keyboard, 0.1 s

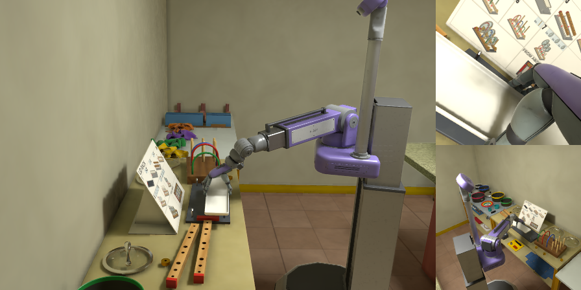R 11 730 1676, 1 100 0, -100 1 1, 93, tips 15 -9 122, 21 99 120, 4 99 123, -13 101 120, -28 93 102. Base. Camera 1659, 1 29 96, 100 -2 0

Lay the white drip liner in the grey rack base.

> a3 f1 w6 x15
